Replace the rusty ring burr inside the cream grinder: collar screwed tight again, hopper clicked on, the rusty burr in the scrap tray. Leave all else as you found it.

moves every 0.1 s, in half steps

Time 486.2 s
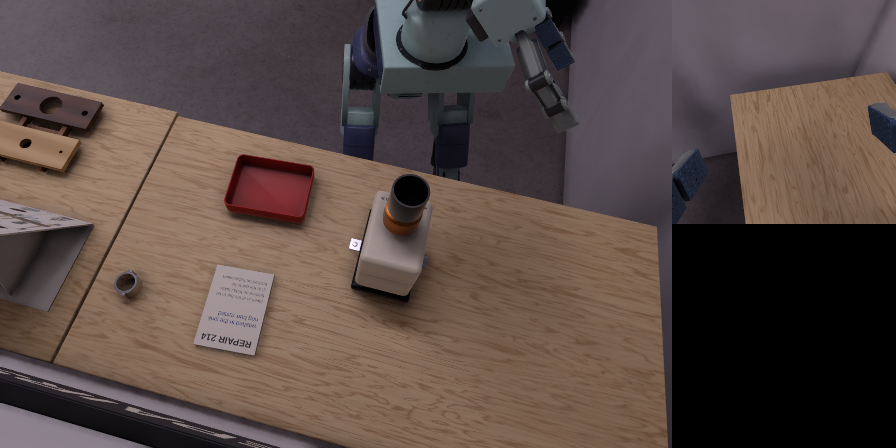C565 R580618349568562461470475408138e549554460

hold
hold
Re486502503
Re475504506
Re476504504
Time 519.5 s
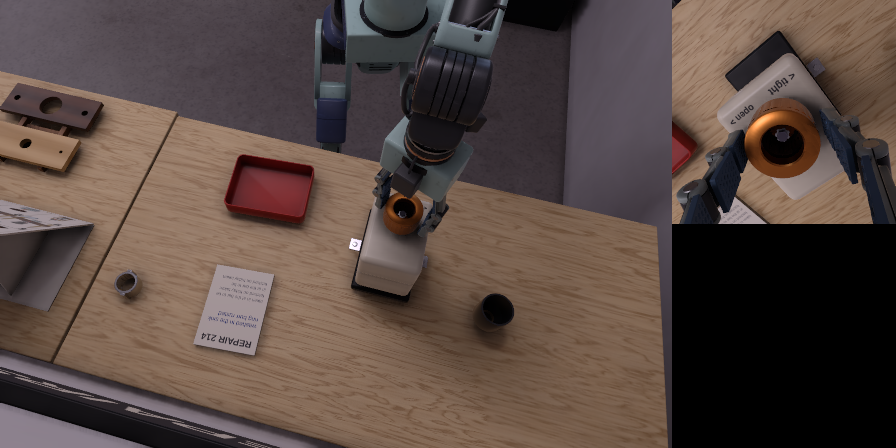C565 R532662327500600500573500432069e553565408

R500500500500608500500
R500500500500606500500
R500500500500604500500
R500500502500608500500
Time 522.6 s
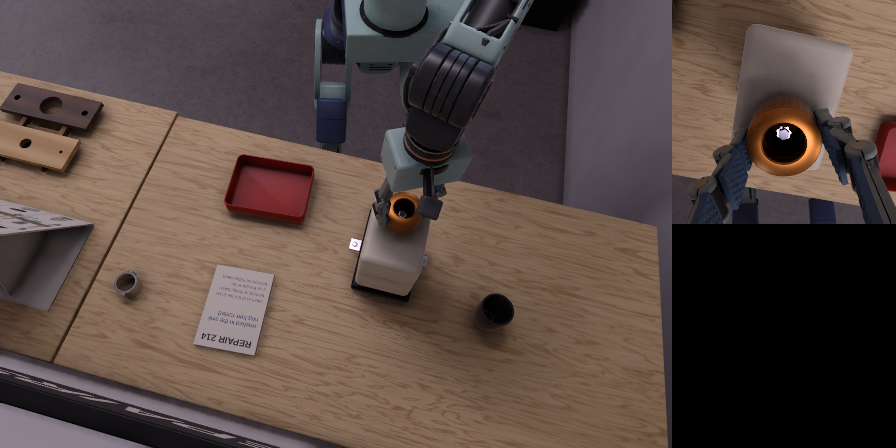C565 R532662327500600501405500468058e570575404

R502494498500392500500
R502492498500392500500
R504492498500390498500
R504490500500392498500
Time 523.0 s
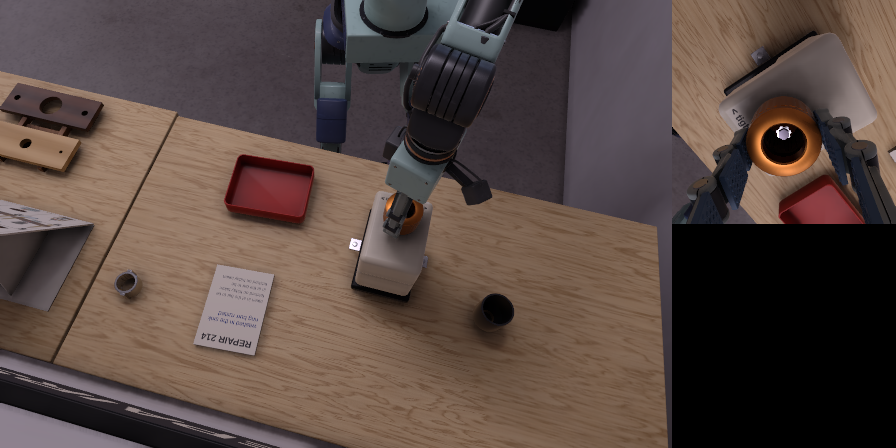C565 R532662327499600501456500410058e564570406

R504490500500390498500e471482509
R504490500500392498500
R504492500500390498500
R504492500502390498500
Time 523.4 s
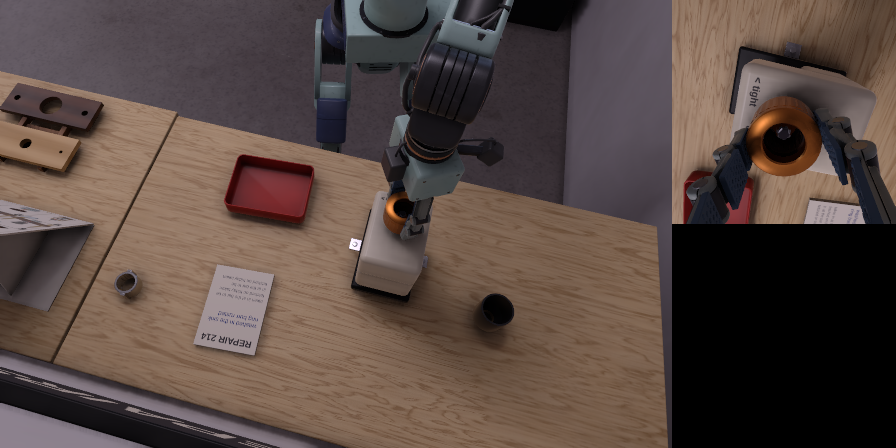C565 R532662327499600500534500406058e557567408

R504492500502390500500
R504492500502394500500
R504492500502390500500
R504492500502390500500e480494502
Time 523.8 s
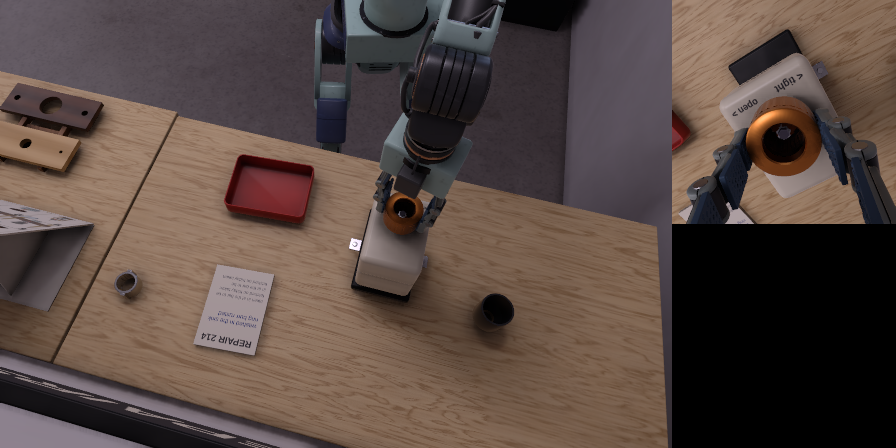C565 R532662327500600500592500460058e551564409

R504492500502392500500e484496502
R504492500500392500500e482494504
R504492500500390500500
R504492500500392502500
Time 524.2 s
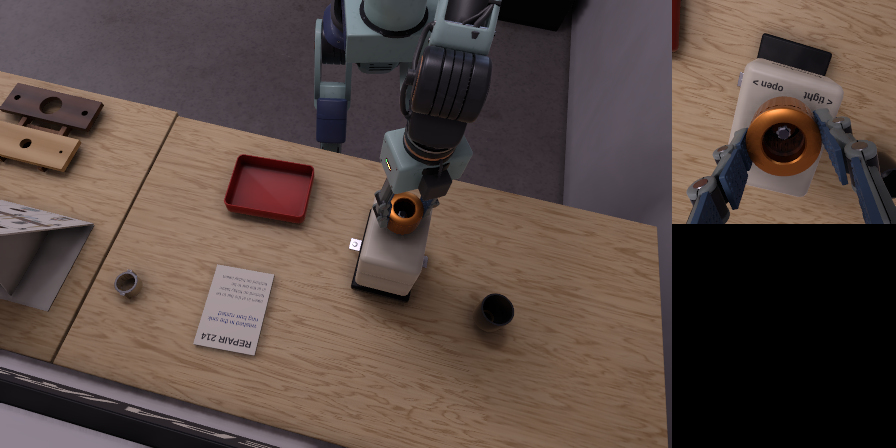C565 R532662327500600500593500538058e547564409

R504492500500390502500
R504492500500390500500
R504492500500394500500
R502492500500392500500
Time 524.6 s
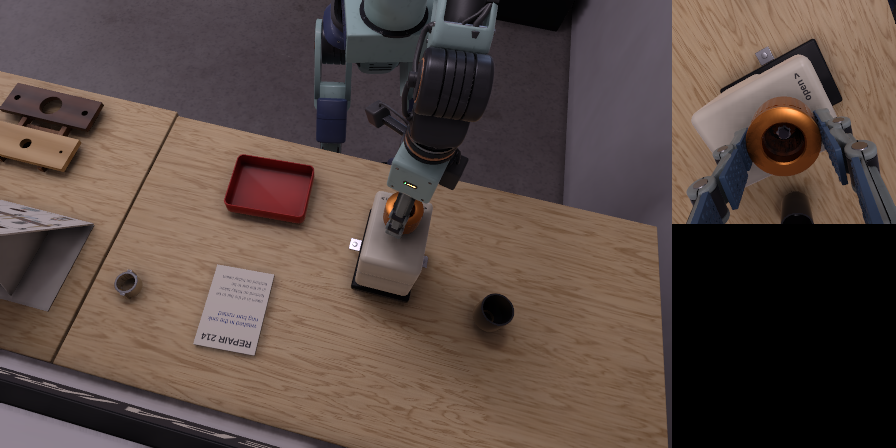C565 R532662327500600500537500593058e542563410

R502492500500392500500
R502492500500390500500
R502492498500392500500
R504492498500394500500e488500501
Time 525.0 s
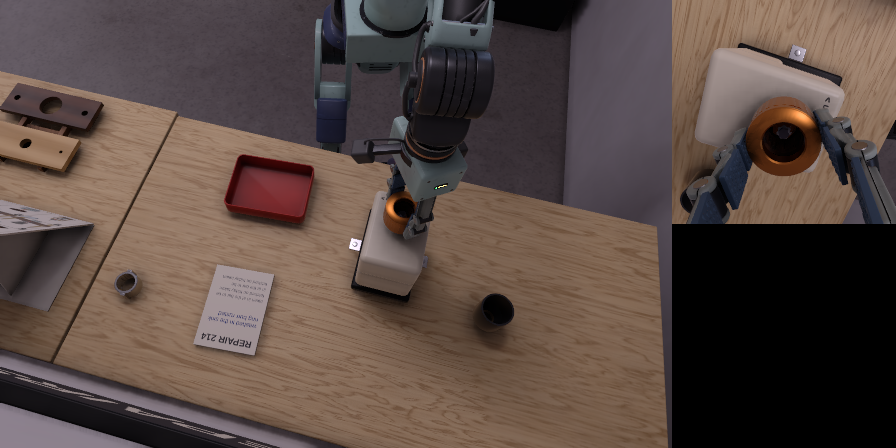C565 R532662327500600500459500591058e538562411

R504492498500392500500e490500501
R504492498502392500500
R504492498502398500500
R502498498500438500500
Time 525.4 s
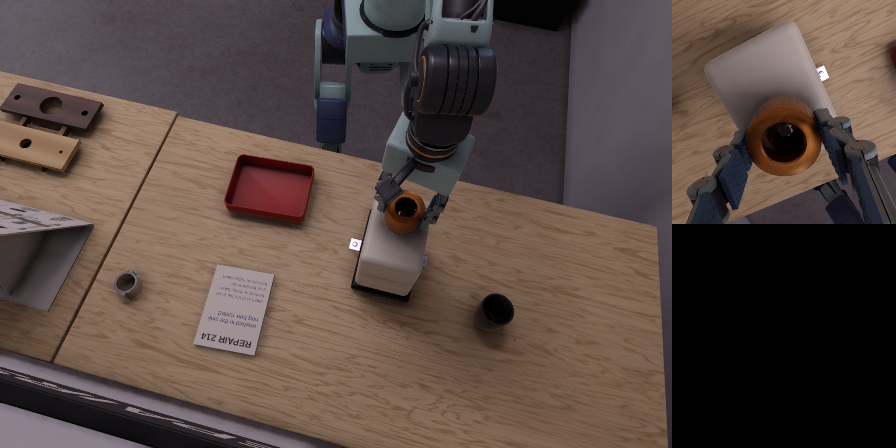C565 R532660327500600500406500535058e535562411

hold
hold
R502500500500500500500
R502496500
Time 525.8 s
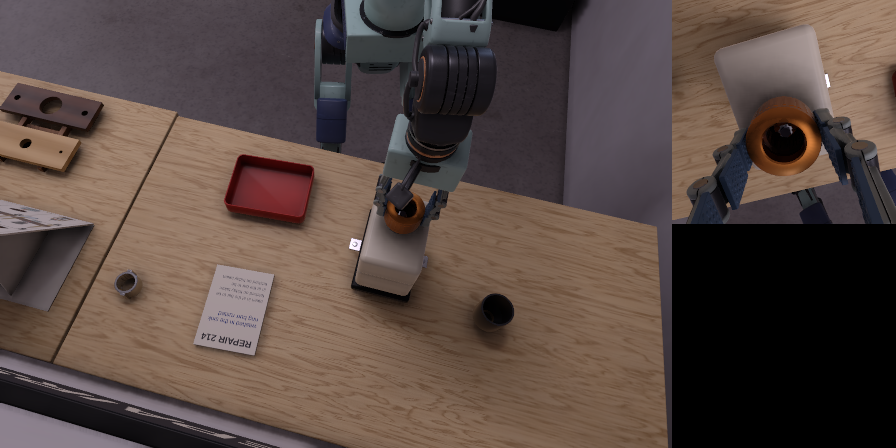C565 R532660327500600500403500525058e534562411

R502478500
R502458500
R508444501500508500500
R518444502500516500500
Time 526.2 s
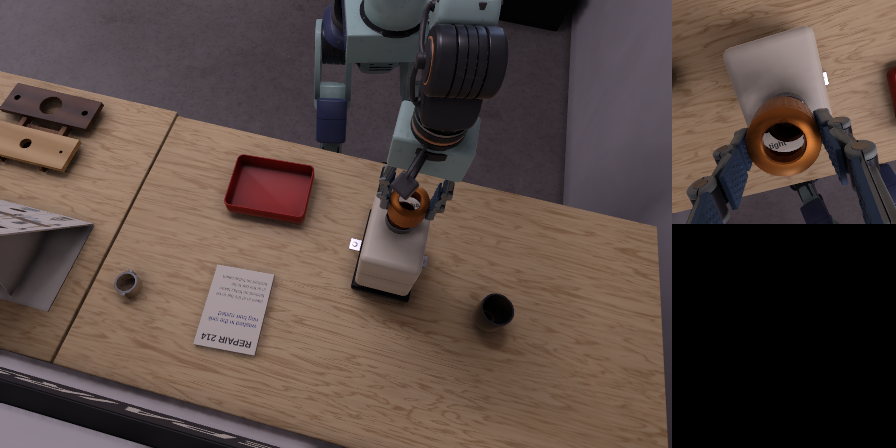C565 R533653327500600500404500527058e535561413

R546468504500526500500
R573500509500536500500
R587528510500546500500
R589548511500552498500
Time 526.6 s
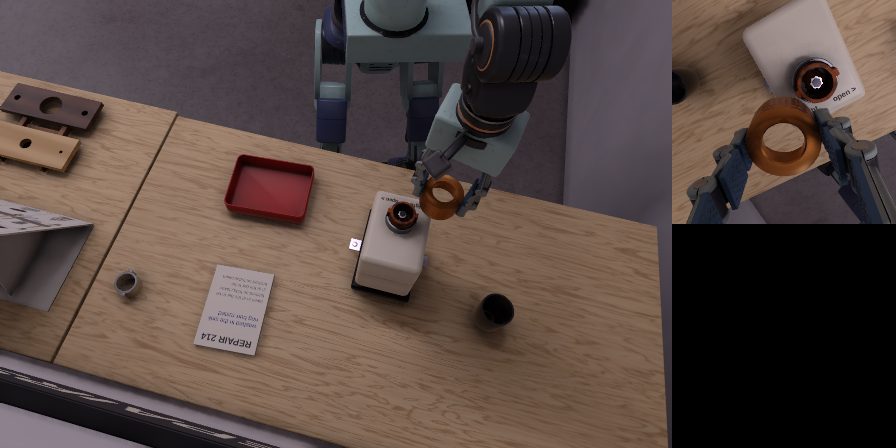C565 R547651329499600500414499551058e539560414

R588562508500560498500
R584566508500562498500
R579570510498562498500
R573576509498562500500
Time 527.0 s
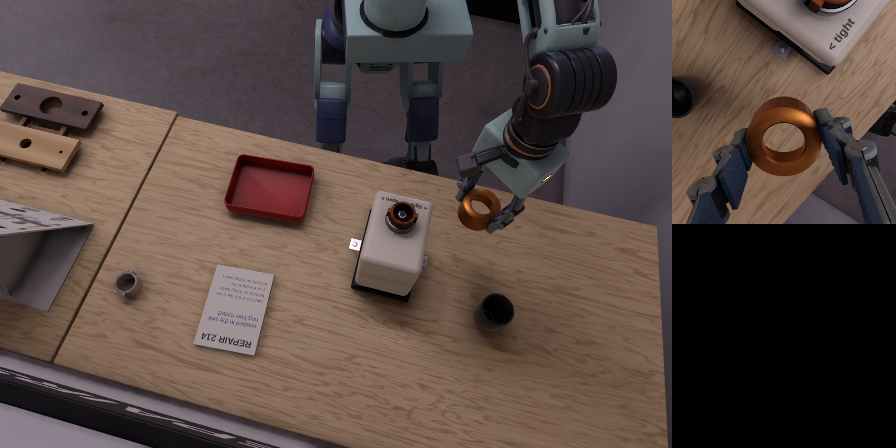C565 R565666331500600500445500584058e547563411

R569582509500560500500e550522477
R566586506500558498500e553528475
R554584505500550498500
R540582506498542500500
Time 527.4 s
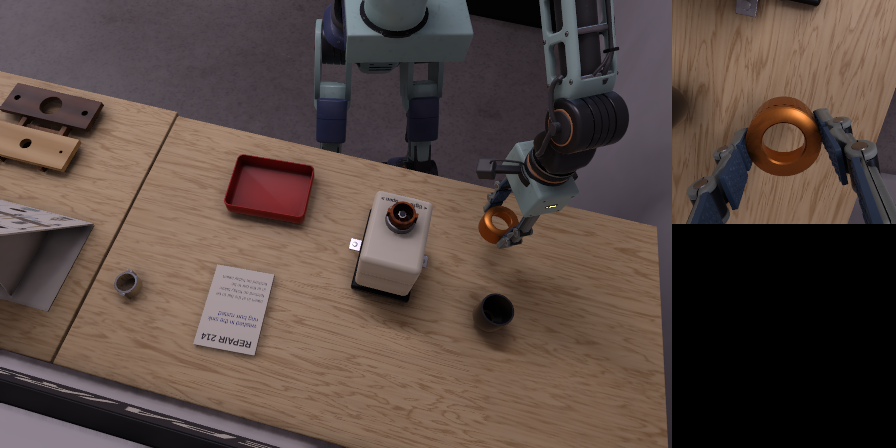C565 R579684332500600501484499599058e558569405

R524566502498528500500
R512548503500516498500
R502522500500506498500
R500506500
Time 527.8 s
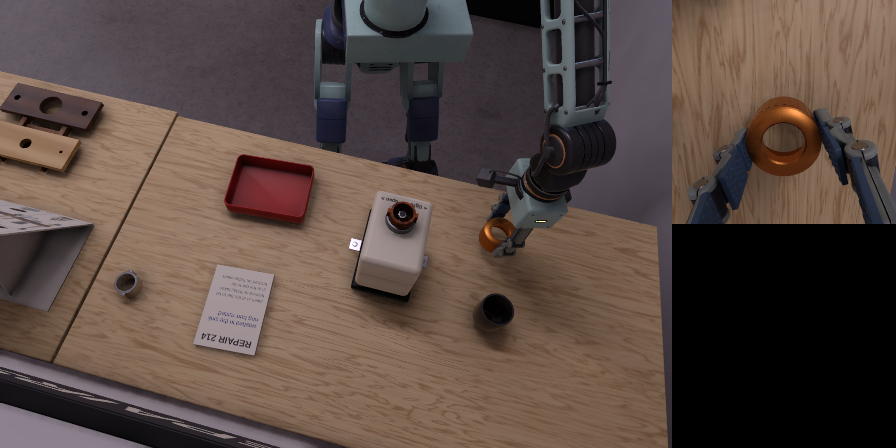C565 R582695333500600500499500600058e562573401

hold
hold
R500514500
R500528500
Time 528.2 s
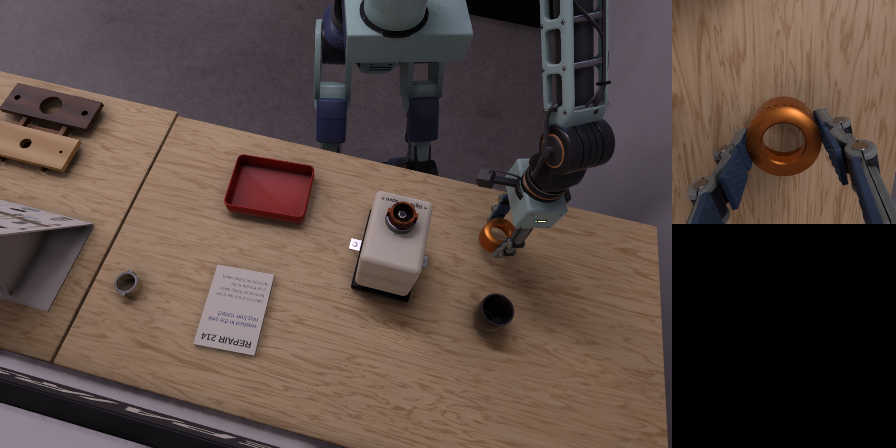C565 R582696333500600500498500600058e562573401

R500532500
R500524500
R500514500
R500508500
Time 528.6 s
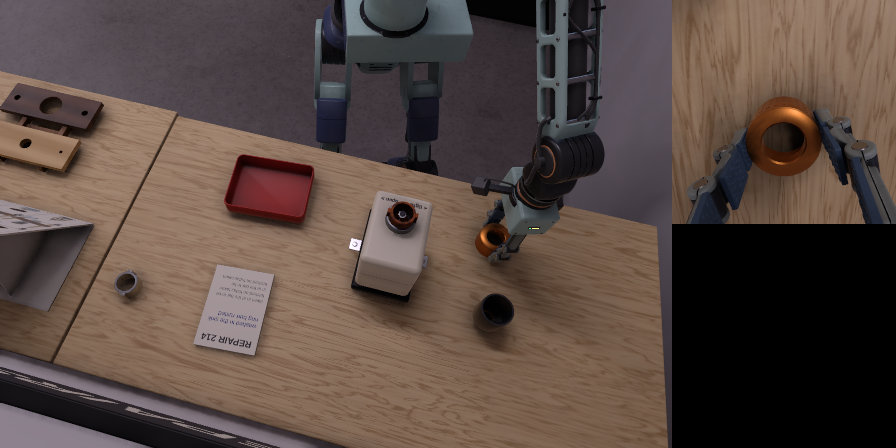C565 R582701333500600500498500600058e563576399

R500504500
hold
hold
R500502500500500500514
hold
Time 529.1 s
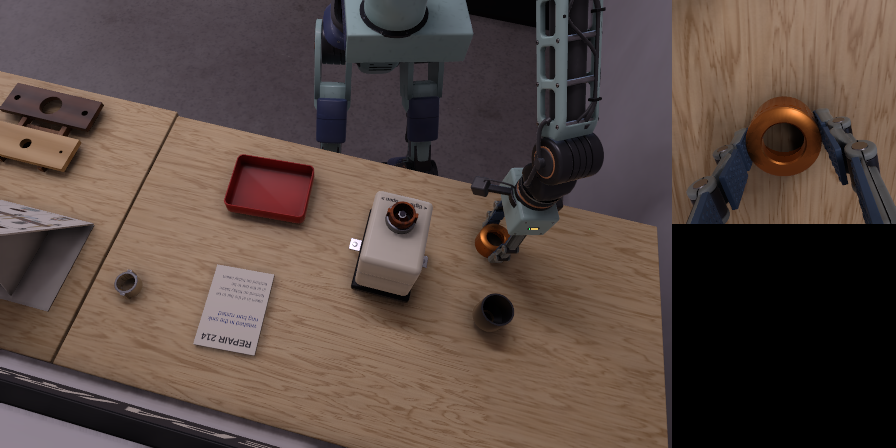C565 R582702333500600500498500600058e563576398

hold
hold
hold
hold
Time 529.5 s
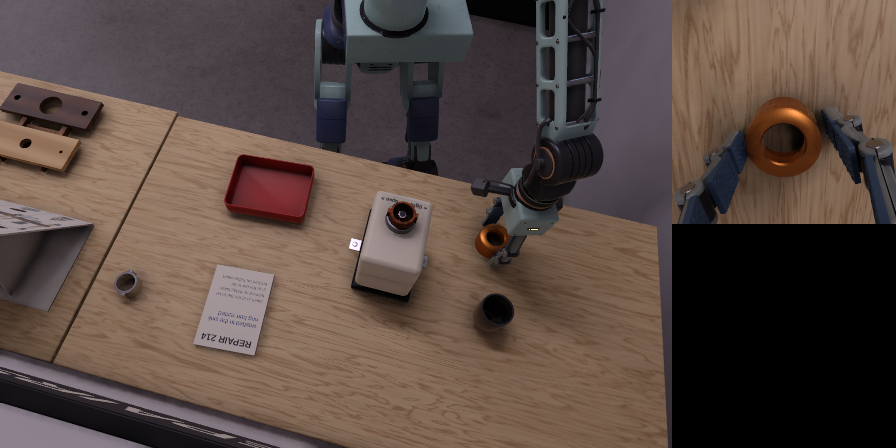C565 R582702333500600500498500600072e563576398

R500484500
R500458500
R494428499496514500500
R488406501490536497500
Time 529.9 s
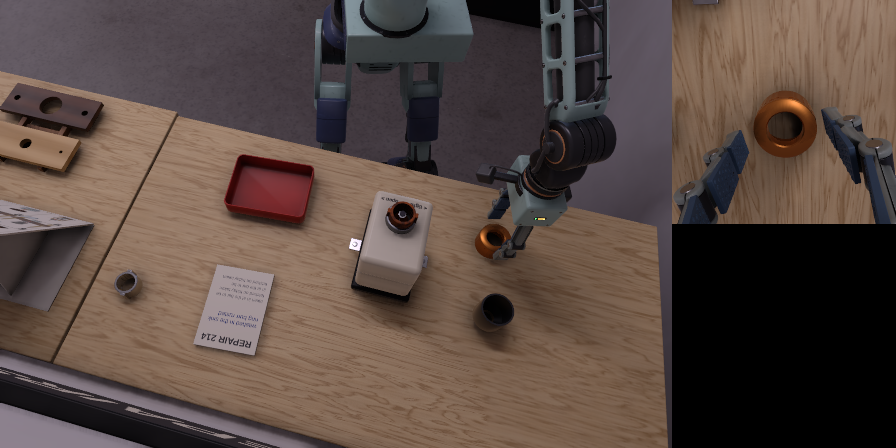C565 R581691333500600498506502600072e561572402

R474396502487558493500
R458398502483574490500
R443410503481580488500
R435420504479584488500
